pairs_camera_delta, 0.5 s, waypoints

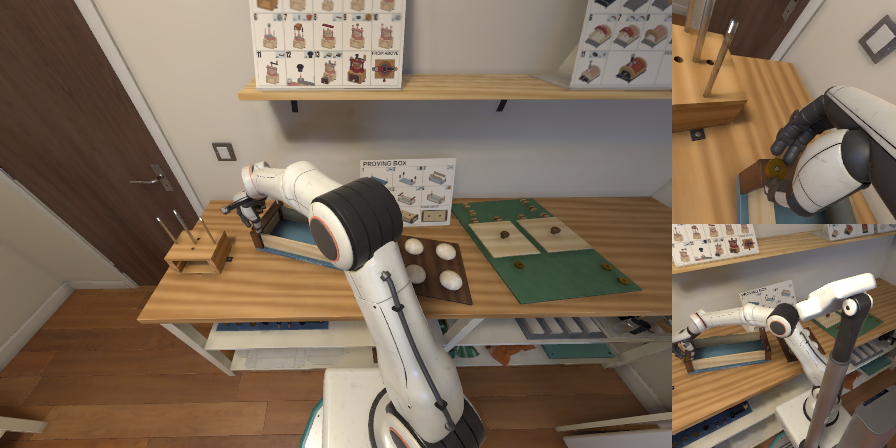R -312 5 855, 1 72 70, -68 -50 53, 30, tips 21 41 177, 34 92 178, 9 92 178, -14 57 93, -30 55 85. Base. Head 0 44. Camera 1615, 0 -72 -70

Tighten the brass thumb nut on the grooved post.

position x=+0 y=-1 z=+1 rotation rx=-0.5 ry=-21.5 rz=-19.8 grip=+1 thumb thumb_x=+0 thumb_y=+0 thumb_z=+0 index index_x=+0 index_y=+0 index_z=+0 middle middle_x=+0 middle_y=+0 middle_z=+0 ring ring_x=+0 ring_y=+0 ring_z=+0 little little_x=+1 little_y=+0 little_z=-1 | base forward=+0 left=+0 turn_left=+0.0
